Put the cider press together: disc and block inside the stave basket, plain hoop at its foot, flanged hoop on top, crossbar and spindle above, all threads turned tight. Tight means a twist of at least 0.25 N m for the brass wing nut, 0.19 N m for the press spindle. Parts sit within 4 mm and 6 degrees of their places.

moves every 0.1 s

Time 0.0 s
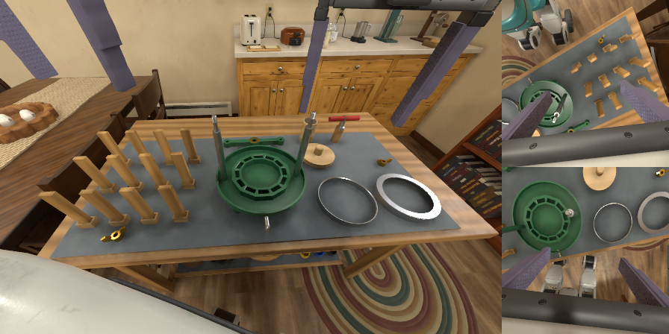C546 R538537314500600500595500470128e582482255 L443522312500600500405500530128e390480265 E517546

hold
R500497500 L500497500
R500491500e500491500 L500491500e500491500
R500483500e500482500 L500483500e500482500
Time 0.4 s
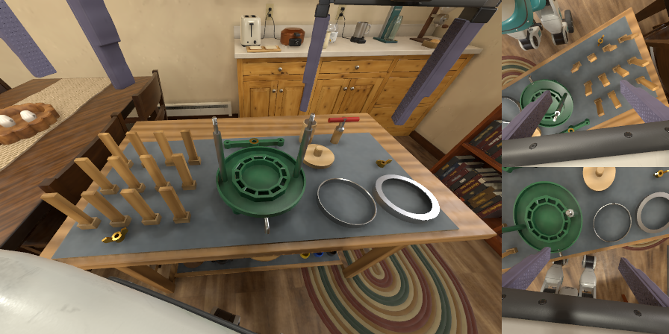C546 R538536314500600500595500470128e582484255 L443522312500600500405500530128e391481264 E517546

R500477500e500478500 L500477500e500478500
R500475500e499478500 L500475500e501478500
R500476500e499479500 L500476500e501478500
R500479500e500479500 L500479500e500479500
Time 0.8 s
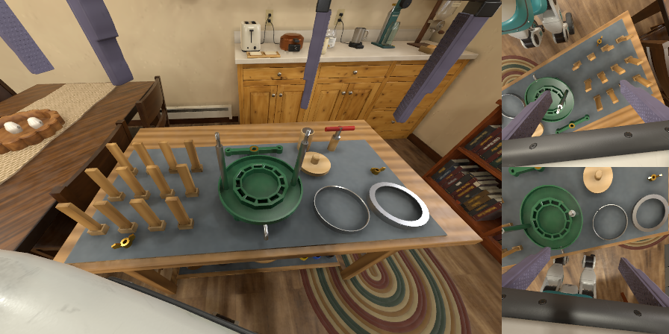C546 R538535314500600500595500470128e582483255 L443521312500600500405500530128e391481264 E517546

R500481500e500479500 L500481500e500479500
R500484500e501480500 L500485500e498481500
R500491500e502487500 L500492500e498488500
L500498500
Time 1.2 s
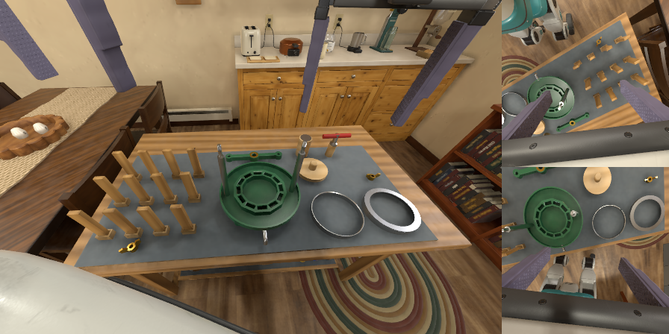C546 R538537314500600500595500470128e582483255 L443523312500600500405500530128e391480265 E517546

R500501500
hold
hold
hold
B500500497
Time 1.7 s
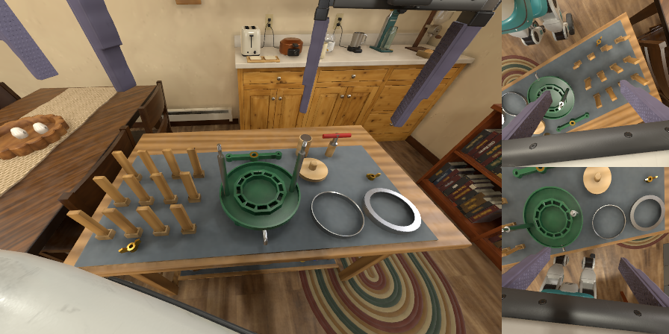C546 R538537314500600500595500470128e583482255 L443522312500600500405500530128e391480264 E517546

B498500489
B497500479
B495500468
L501499500 B494500459
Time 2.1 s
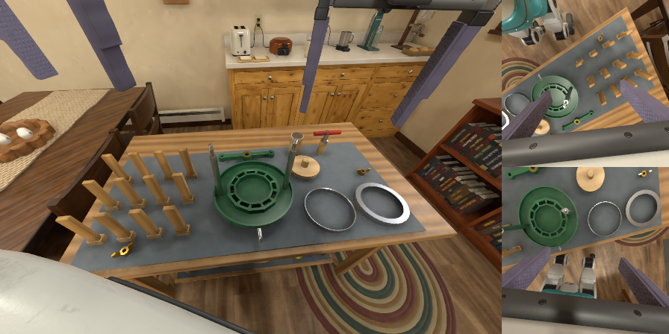C546 R538536314500600500595500470128e583482255 L443522312500600500405500530128e391480264 E517546

R501500500 B493500451
L501500500 B492501444
B491501437
B490501431
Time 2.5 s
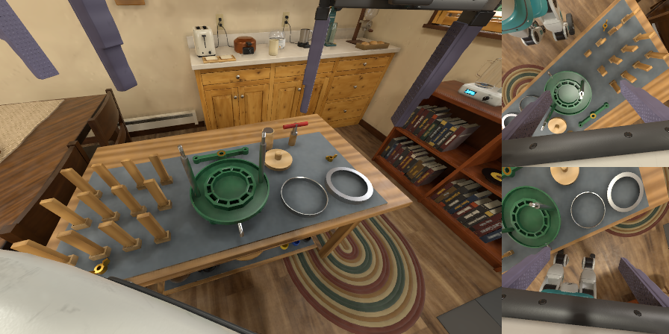C546 R538537314500600500595500470128e583482255 L443522312500600500405500530128e391480265 E517546

R501500499 B490500426
B489501424
B489501422
B489501422
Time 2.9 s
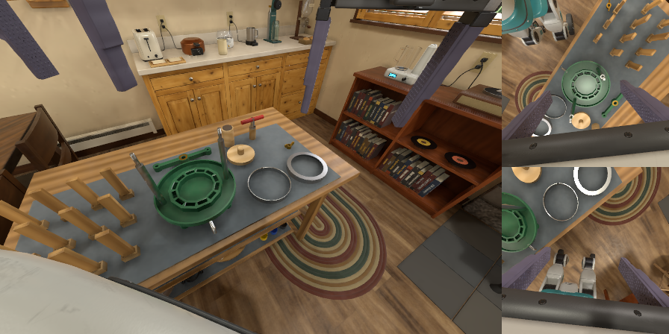C546 R538537314500600500595500470128e583482255 L443522312500600500405500530128e391480265 E517546

B489501423
B489501425
B490500428
B491500433
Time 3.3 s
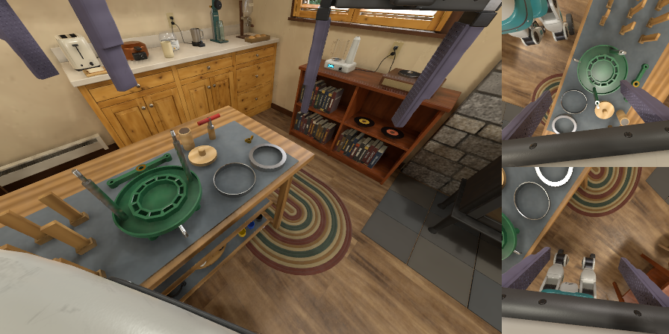C546 R538537314500600500595500470128e583482255 L443522312500600500405500530128e391480265 E517546

B492501439
B492501446
B493500454
R499499500 B495500463
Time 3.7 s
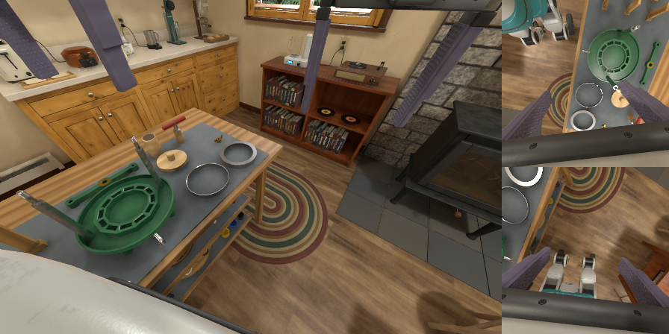C546 R538537314500600500595500470128e583482255 L443522312500600500405500530128e391480265 E517546

B496500472
L499500501 B498500482
B499500492
R499500501 L499500500 B505500504
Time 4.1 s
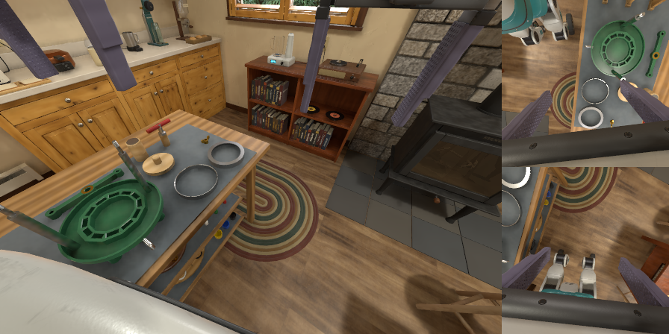C546 R538536314500600500595500470128e583482255 L443522312500600500405500530128e391480265 E517546

B516500518
B529501533
R499502503 L500501503 B540502546
L499501502 B550503556
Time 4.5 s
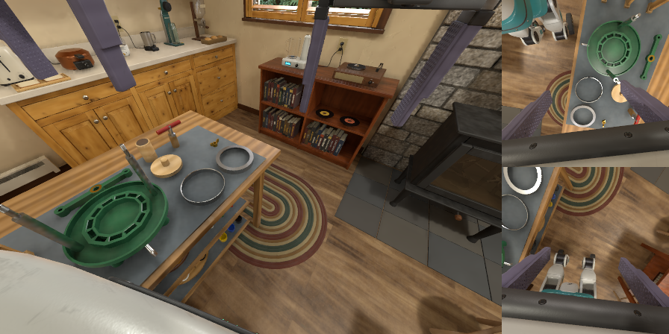C546 R538536315500600500595500470128e582482256 L443522312500600500405500530128e390480265 E517546

B557503564
B561503569
B562504570
L499500499 B560504568
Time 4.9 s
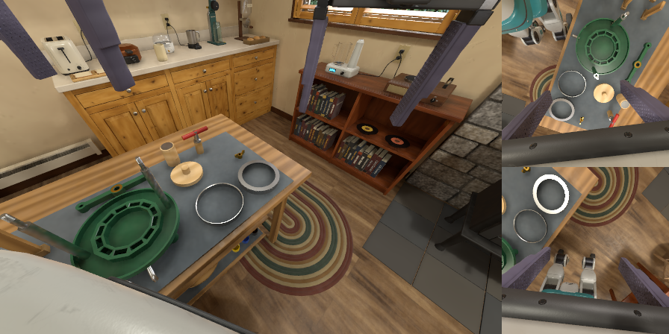C546 R537536314500600500595500470128e582482261 L443522312500600500405500530128e390480265 E517546

B555504563
L499500499 B547503554
B538502543
B526501531
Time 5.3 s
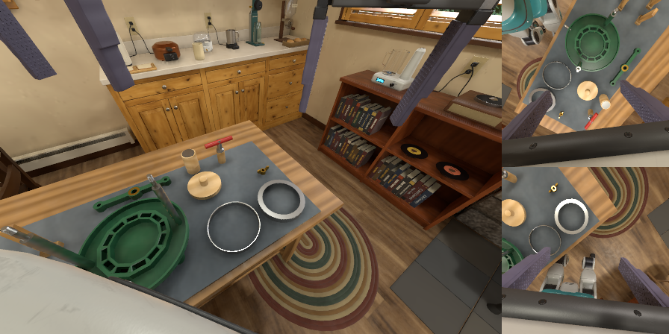C546 R537537314500600500595500470128e582482255 L443522312500600500405500530128e390480264 E517546

L501499499 B514500516
R501499498 B503500506
B499500509
B499500519
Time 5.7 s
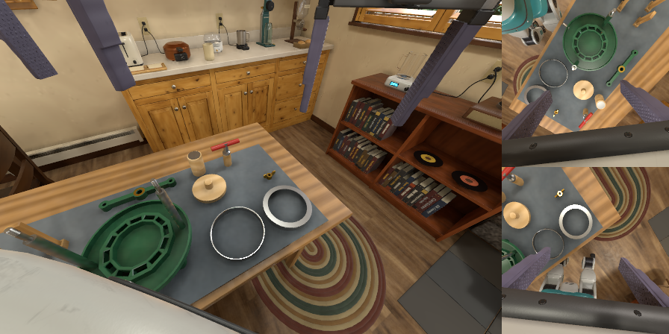C546 R538536315500600500595500470128e582483256 L443522312500600500405500530128e390480265 E517546

B500500530
R498500501 L499501501 B500500539
B501500548
B501500556
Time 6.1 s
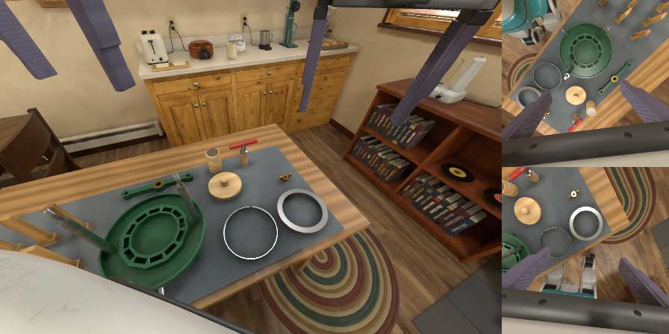C546 R537536314500600500595500470128e582482256 L443522312500600500405500530128e390480264 E517546

L499500500 B500500563
B500500569
R499500500 B500499573
B500499576
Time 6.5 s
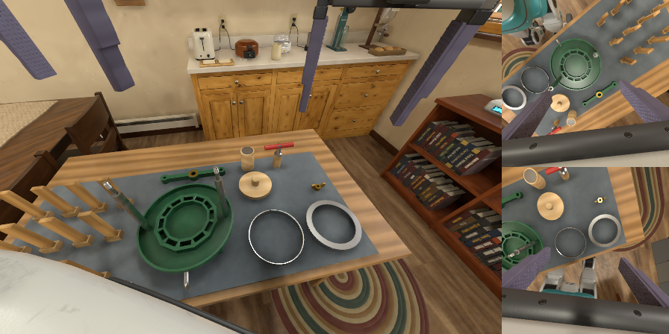C546 R537536315500600500595500470128e582482256 L443522312500600500405500530128e390480264 E517546

B500500577
B500500578
B500500577
B500500574
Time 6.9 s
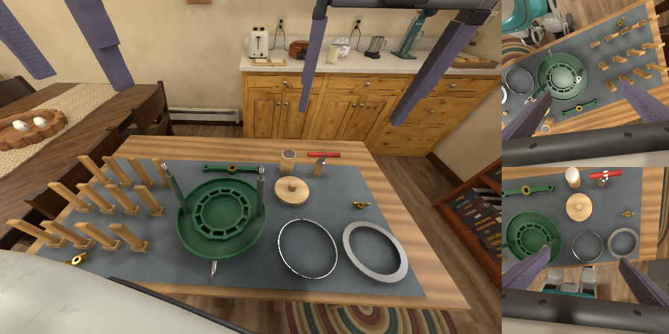C546 R537536315500600500595500470128e582482256 L443522312500600500405500530128e390480264 E517546

B500500570
B500500566
B500500560
B500500552
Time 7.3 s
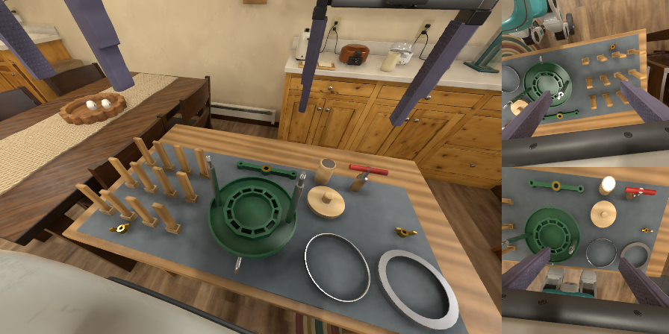C546 R537536315500600500595500470128e582482256 L443522312500600500405500530128e390480264 E517546

B500500544
R501500500 L501500500 B500500535
B500500525
R501500499 L501500500 B500500515
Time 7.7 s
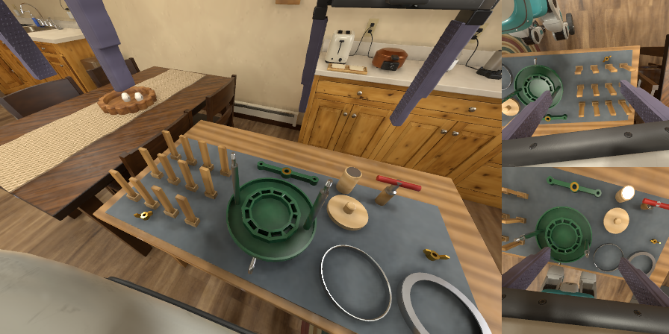C546 R537536315500600500595500470128e582482256 L443522312500600500405500530128e390480264 E517546

R502500499
hold
L501500501
hold
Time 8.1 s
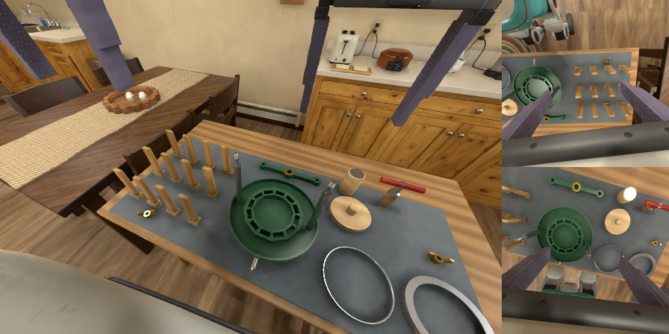C546 R538536314500600500595500470128e582482255 L443522312500600500405500530128e390480264 E517546

L500500500
hold
hold
R501501500
R507506501
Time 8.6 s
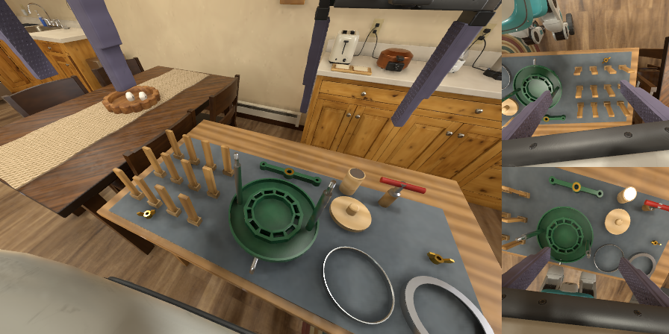C546 R538537314500600500595500470128e583483255 L443522312500600500405500530128e391480264 E517546

R514512502
R521518503
R526524503
R531531504
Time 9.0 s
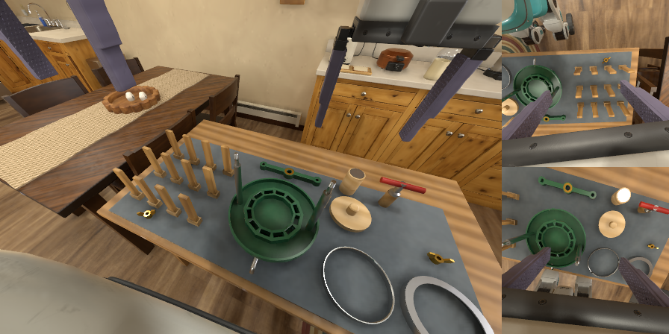C546 R548546316500600500595500470128e590486255 L443522312500600500405500530128e391480264 E517546

R534535505500500500460e523514496
R534539505500500500460
R531540504500500500460
R529542504
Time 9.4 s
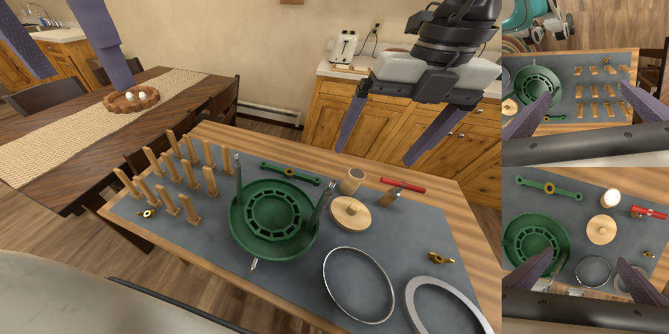C546 R563563318499600500595501470108e600494253 L443522312500600500405500530128e391480264 E517546

R527544504500500499460e516518499
R524546504500500499460e513517500
R521547503500500500462e512519502
R517548502
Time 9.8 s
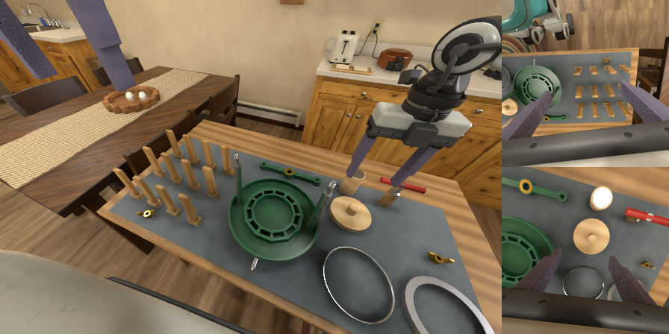C546 R573584319499600499595500470083e607502254 L443522312500600500405500530128e391480264 E517546

R514548502
R510546502
R506541501
R503533500e500511506
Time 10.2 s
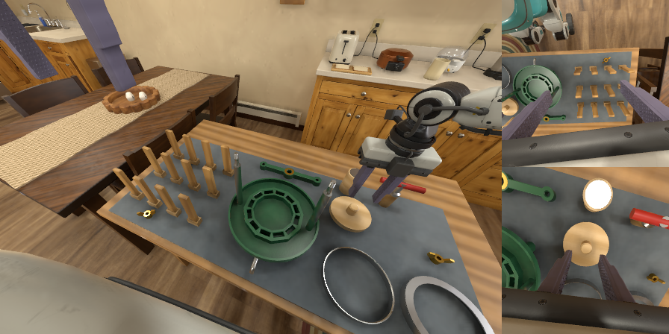C546 R577604319500600499595500470050e610512256 L443522312500600500405500530128e391480264 E517546

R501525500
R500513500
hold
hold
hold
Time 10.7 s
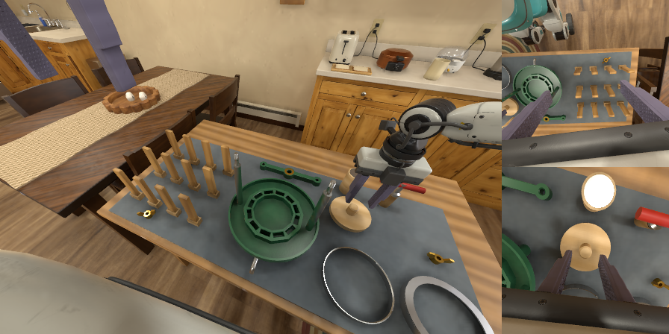C546 R577609320500600500595500470050e609514258 L443522312500600500405500530128e391480264 E517546

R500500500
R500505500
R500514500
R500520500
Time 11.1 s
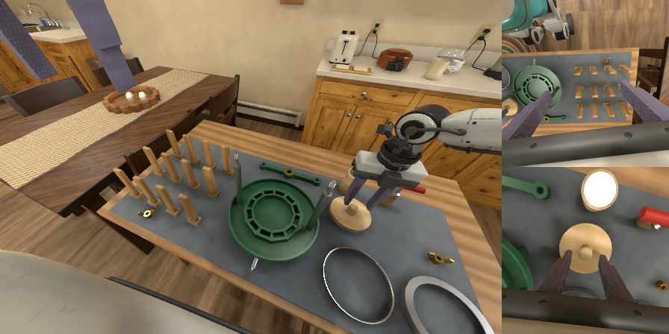C546 R577613320500600500595500470050e609516258 L443522312500600500405500530128e391480264 E517546

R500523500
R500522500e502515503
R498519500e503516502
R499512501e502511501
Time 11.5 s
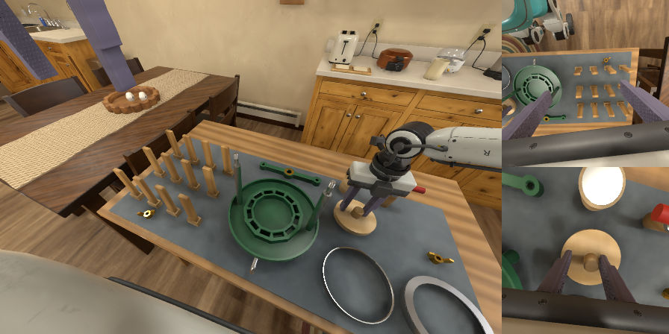C546 R577621319500600499595500470051e610521260 L443522312500600500405500530128e390480264 E517546

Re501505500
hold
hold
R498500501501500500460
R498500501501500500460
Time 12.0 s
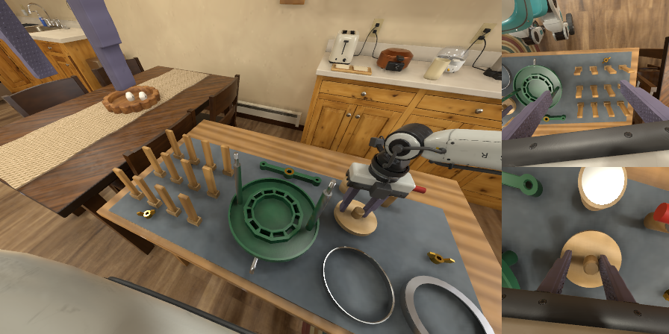C546 R577621319501600500595499470051e610522260 L443522312500600500405500530128e391480264 E517546

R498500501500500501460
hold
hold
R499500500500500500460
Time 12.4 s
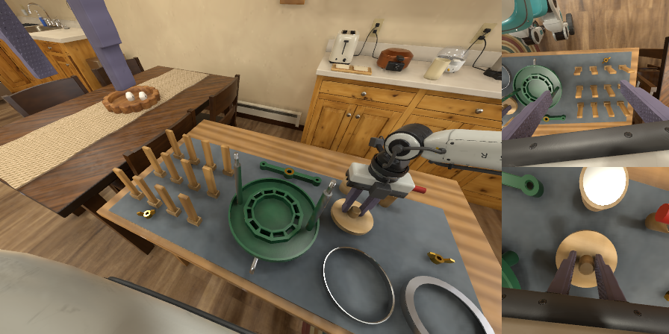C546 R577622320500600500595500470027e610523260 L443522312500600500405500530128e391480264 E517546

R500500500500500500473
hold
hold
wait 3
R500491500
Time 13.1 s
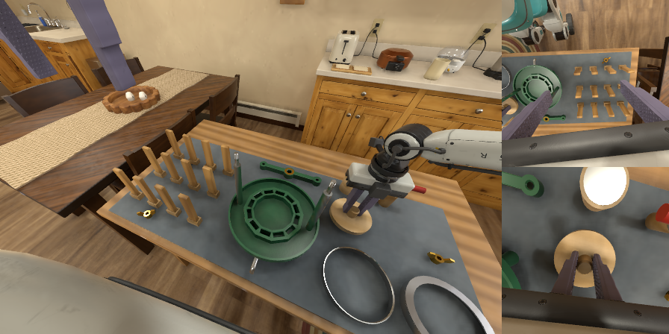C546 R577621319500600500595500470027e610523260 L443522312500600500405500530128e391480264 E517546

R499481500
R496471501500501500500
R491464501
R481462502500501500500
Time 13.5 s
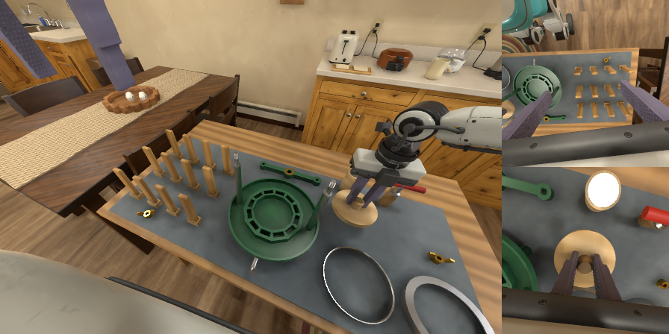C546 R574608320500600500595500469027e610517258 L443522312500600500405500530128e391480264 E517546

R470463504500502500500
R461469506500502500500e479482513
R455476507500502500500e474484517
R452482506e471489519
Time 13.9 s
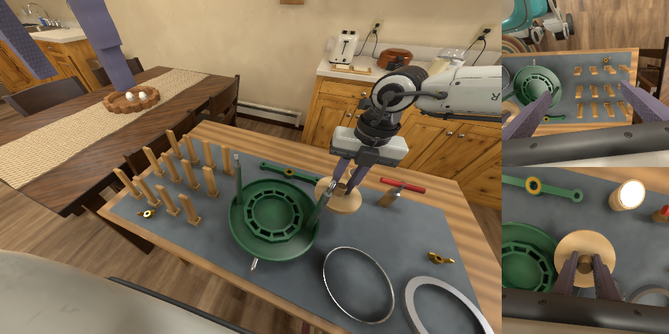C546 R556596322500600500594500466027e601510263 L443522312500600500405500530128e391480264 E517546

R450486505500501500500e470492518
R450488503500502500500e469493517
R450489499500502501500e469492514
R450489492501502501500
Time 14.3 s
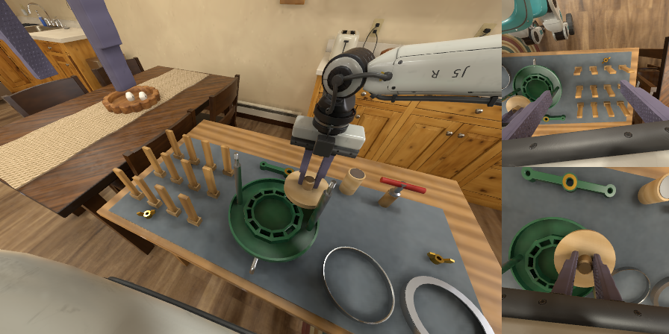C546 R534590323500600500593500464027e587506271 L443522312500600500405500530128e391480264 E517546

R452490486501502500500
R457498481
R463509480500501501500
R476521485500502501500
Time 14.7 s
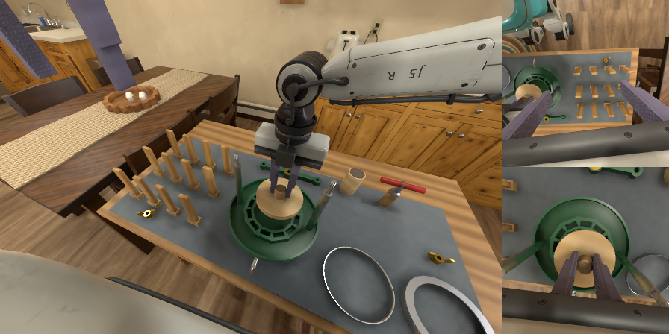C546 R516592315500600501592500461027e577504274 L443522312500600500405500530128e391480264 E517546

R488528492
R496526497
R500519500e497507504
R500509500
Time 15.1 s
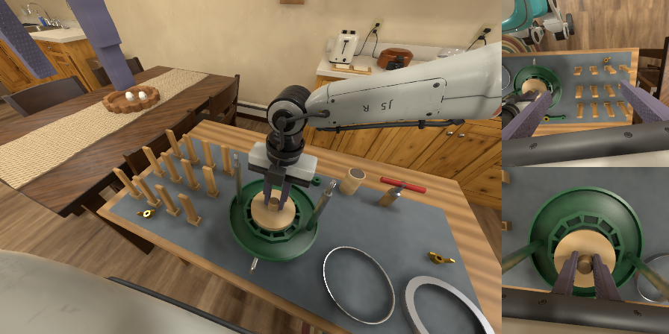C546 R514602314500600500592500460027e574508277 L443522312500600500405500530128e391480264 E517546

hold
R500500500
hold
R500498500
R500492500499500500500
R501485501
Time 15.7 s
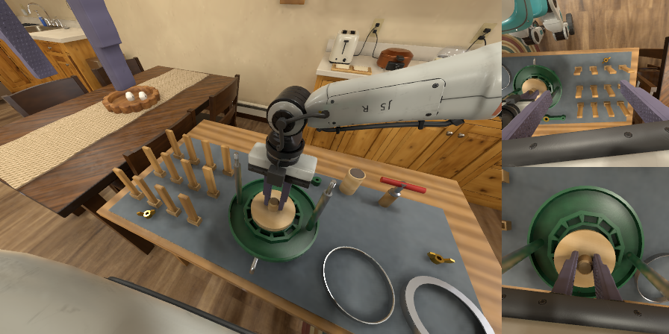C546 R514601314500600500592500461027e574508277 L443522312500600500405500530128e391480264 E517546

R502481503
R502482505
R502497505499500500500
R502514503
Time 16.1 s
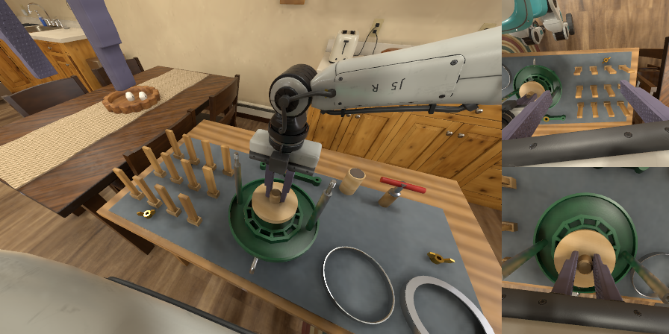C546 R515595316500600499592500461027e575506276 L443522312500600500405500530128e391480264 E517546

R502520502499500500500
R500515501
R500507500
R500502499
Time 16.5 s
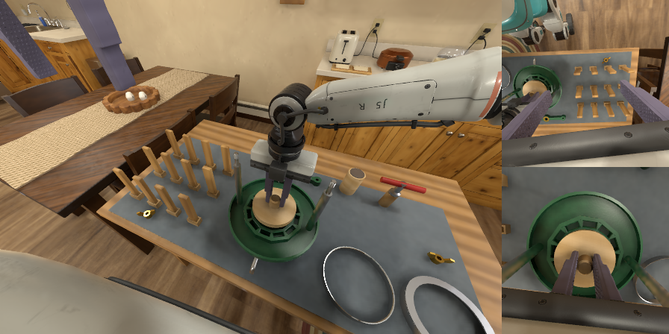C546 R515602316500600498592499461027e574510278 L443522312500600500405500530128e391480264 E517546

hold
hold
hold
R500501500
R500503500
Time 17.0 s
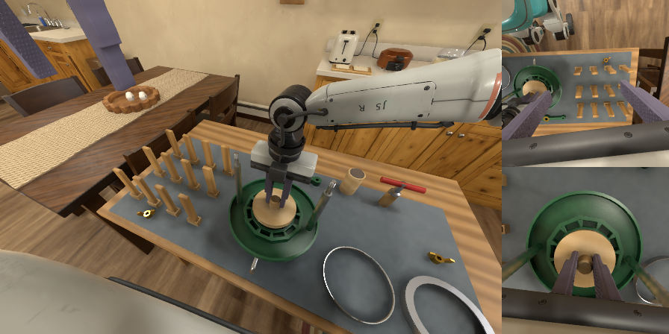C546 R516603316500600498592499461027e575510278 L443522312500600500405500530128e391480264 E517546

R500504500
R499504500
R499505500
R500505500
